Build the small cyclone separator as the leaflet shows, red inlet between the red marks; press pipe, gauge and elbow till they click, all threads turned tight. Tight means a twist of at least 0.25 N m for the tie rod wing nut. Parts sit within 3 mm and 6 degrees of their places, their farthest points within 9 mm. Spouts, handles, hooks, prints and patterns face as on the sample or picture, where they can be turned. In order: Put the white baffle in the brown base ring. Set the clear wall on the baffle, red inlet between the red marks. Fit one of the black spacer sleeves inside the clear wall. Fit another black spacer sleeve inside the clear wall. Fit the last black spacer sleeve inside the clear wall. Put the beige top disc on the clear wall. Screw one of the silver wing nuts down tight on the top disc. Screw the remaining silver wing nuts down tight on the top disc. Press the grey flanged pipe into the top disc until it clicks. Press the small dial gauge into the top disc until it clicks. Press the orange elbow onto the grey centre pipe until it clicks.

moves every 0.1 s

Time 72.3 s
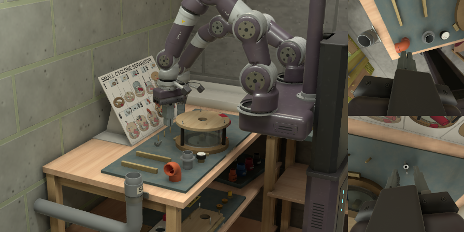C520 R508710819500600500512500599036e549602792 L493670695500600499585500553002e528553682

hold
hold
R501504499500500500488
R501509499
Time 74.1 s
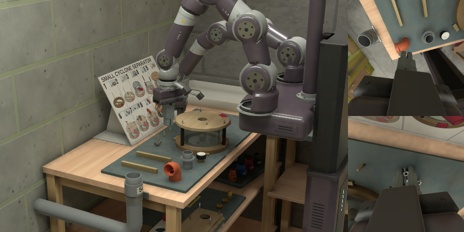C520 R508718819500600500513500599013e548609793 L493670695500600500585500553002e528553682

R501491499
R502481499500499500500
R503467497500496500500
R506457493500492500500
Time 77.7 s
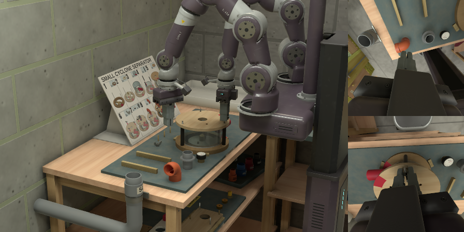C520 R549688755500600500464500407013e568563754 L493670695500600500585500553002e528553682

hold
hold
hold
R501502500
R501504500500503500500
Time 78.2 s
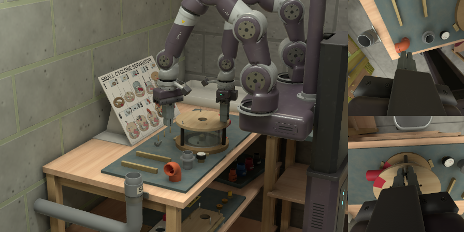C520 R549689755500600500464500407013e567564754 L493670695500600500585500553002e528553682

R501502500500522500500
R501501499500544501500
R501501499500554500500
R501501499500556500500
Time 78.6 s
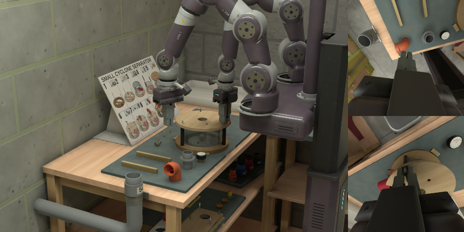C520 R549690756500600500422500438013e567564754 L493670695500600500585500553002e528553682

R501501499500556500500
R501501499499556500500
R501501499499556500500
R501501500500555500500
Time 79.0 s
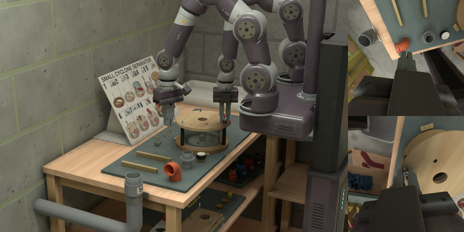C520 R549690755500600500401500516013e566564754 L493670695500600500585500553002e528553682

R501501500500555500500
R501501499499556500500
R500501499499556500500e501501500
R500501500500556500500
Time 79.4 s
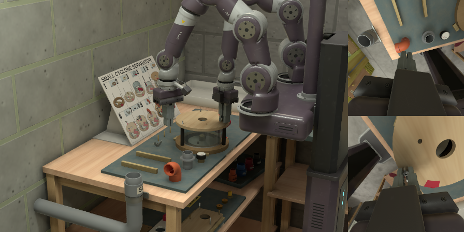C520 R549690755500600500445500583013e567564754 L493670695500600500585500553002e528554682

R500501500500556500500
R500501500500556501500
R500501500500556501500
R500501500499556500500
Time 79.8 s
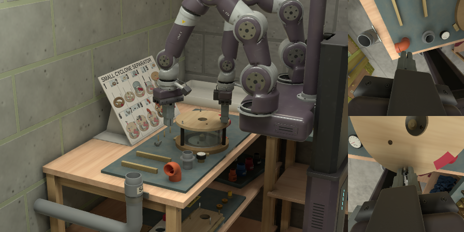C520 R549690755500600500524500597013e567564754 L493670694500600500585500553002e528554682

R500501500499556500500
R500501500500556501500
R500501500500556501500
R500501500500556500500
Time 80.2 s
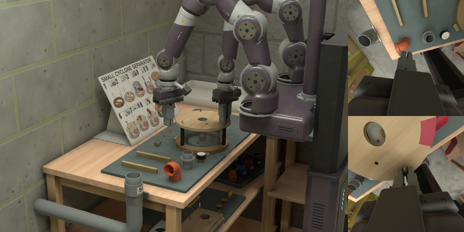C520 R549690755500600500588500547013e566564754 L493670694500600500585500553002e528554682

R501501500500556500500
R501501500500556501500
R501501500499556501500
R501501500499556501500
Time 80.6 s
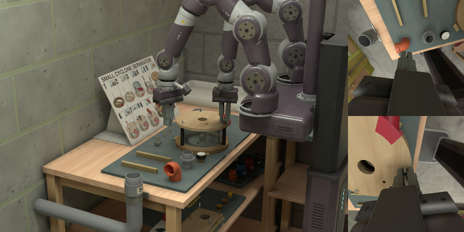C520 R549690755500600500594500467013e567564754 L493670695500600500585500553002e528554682

R501501500500556500500e500502500 Le499500500
R501501500500556500500
R501501500500556500500
R501501500500552500500
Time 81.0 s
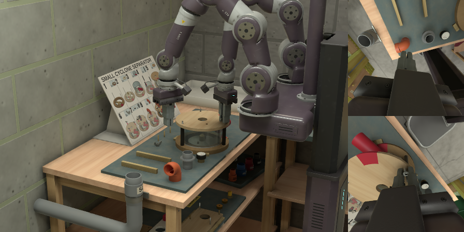C520 R549690755500600500539500408013e567564754 L493670695500600500585500553002e528554682

R501501500500532500500
R501501500500512500500
hold
hold
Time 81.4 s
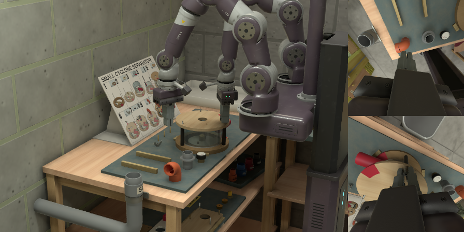C520 R549690755500600500511500401013e566564754 L493670695500600500585500553002e528554682

R501499500
hold
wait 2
R501499500500500500536
hold
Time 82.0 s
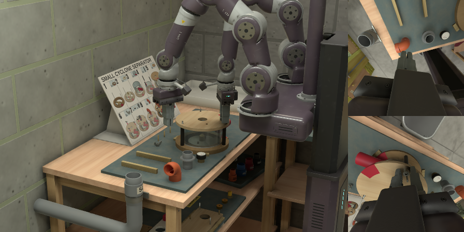C520 R549690755500600500511500401037e567564754 L493670695500600500585500553002e528554682

hold
R501500500
R501500500500498500500
R501500500500480500500
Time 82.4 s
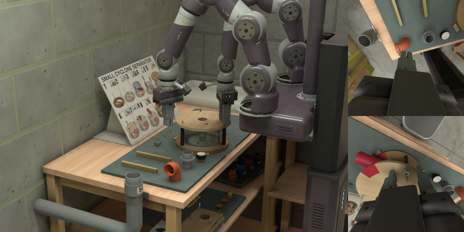C520 R549690755500600500516500401049e566564754 L493670695500600500585500553002e528554682

R501500500500457500500
R501500500500444501500
R501500499500440501500
R502499499500440500500
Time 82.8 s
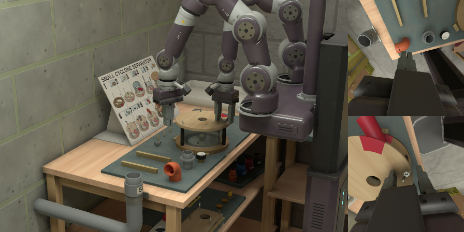C520 R549690755500600500584500445049e566565754 L493670695500600500585500553002e528554682

R502498500501440500500
R501499500501440500500
R501499500500440500500
R501499500500440500500
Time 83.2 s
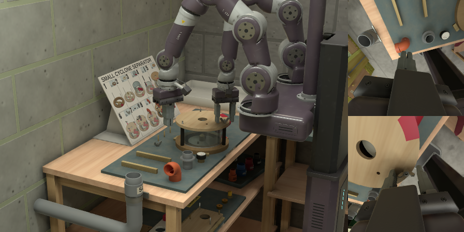C520 R549690755500600500595500531049e566564754 L493670695500600500585500553002e528554682

R501499500500440500500
R501499500500440500500
R501499500501440500500
R501499500501440500500
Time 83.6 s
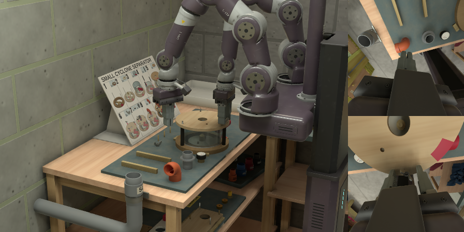C520 R549690755500600500535500594049e566564754 L493670695500600500585500553002e528554682

R502499500500440500500
R502499500500440500500
R501499500501440500500
R501499500501440500500
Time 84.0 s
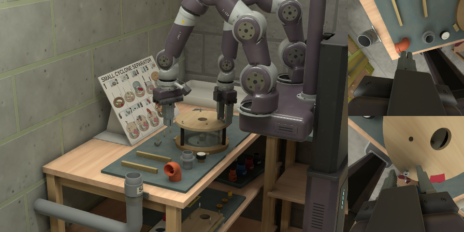C520 R549690755500600500448500585049e566564754 L493670695500600500585500553002e528554682

R501499500500441500500e502499500
R501499500500441500500
R501499500501440500500
R501498500501440500500
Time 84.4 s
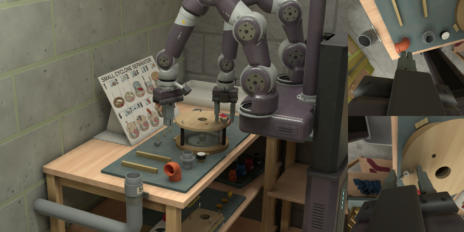C520 R549689755500600500401500513049e567564754 L493670695500600500585500553002e529554682

R501499500500440500500
R501499500500440500500
R501499500500440500500e503500500 Le499500500
R501499500500440500500
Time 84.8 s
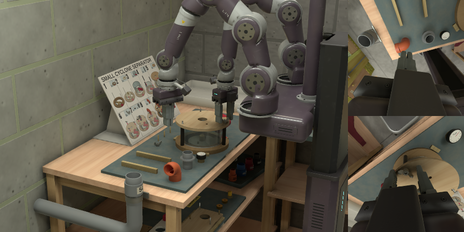C520 R549689755501600500428500430049e567564754 L493670695500600500585500553002e529554682

R502499500500442500500
R501499500500460501500
R501499500500484501500
hold
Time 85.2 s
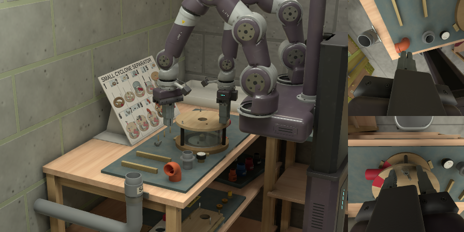C520 R549689755500600500468500405049e567564754 L493670695500600500585500553002e529554682

hold
R501499500500500500460
R501499500500500500460
R501500499500500500472
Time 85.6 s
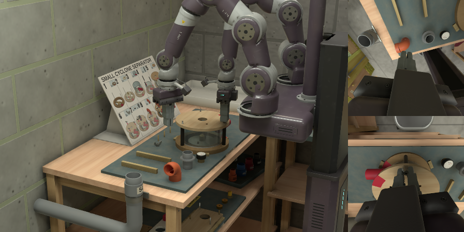C520 R549689755500600500468500405012e567563754 L493670695500600500585500553002e529554682

hold
R501500500500502500500
R501500500500519500500
R501500500500541500500
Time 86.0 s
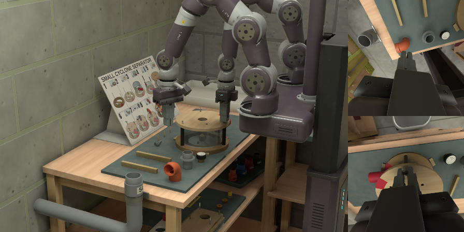C520 R549689755500600500450500414012e567563754 L493670694500600500585500553002e529554682

R501500500500552500500
R501500499499555500500
R501500499499555500500
R501500500500555500500
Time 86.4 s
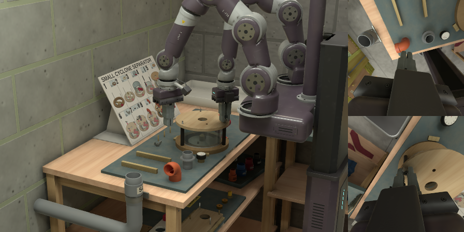C520 R549689755500600500403500478012e567563754 L493670695500600500585500553002e529554682

R501500500500556500500
R501500500500556501500
R501500500500555501500
R501500499499555500500
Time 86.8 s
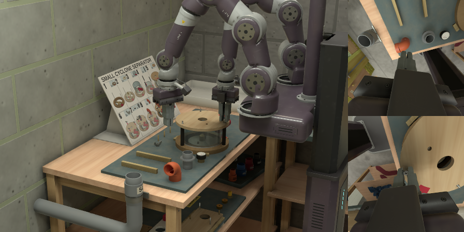C520 R549689755500600500418500557012e567563754 L493670695500600500585500553002e529554682

R501500499499555500500
R501500500500555501500
R501500500500556500500
R501500500500556500500
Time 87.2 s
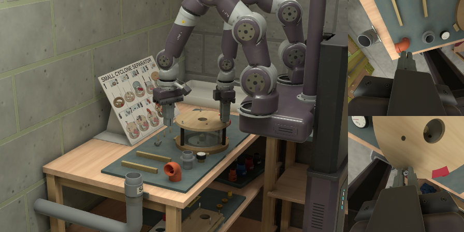C520 R549689755501600500487500599012e567563754 L493670695500600500585500553002e529554682

R501500500500555501500
R501500500500555501500
R501500500500555500500
R501500500500555500500
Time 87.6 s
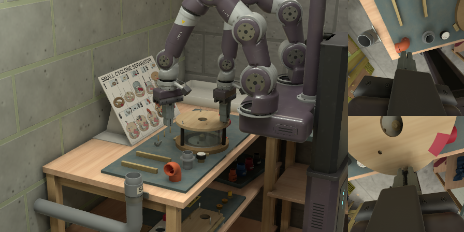C520 R549689755501600500556500583012e567564754 L493670695500600500585500553002e529554682

R501500500500555501500
R501500500500556501500
R501500500500556500500
R501500500499555500500
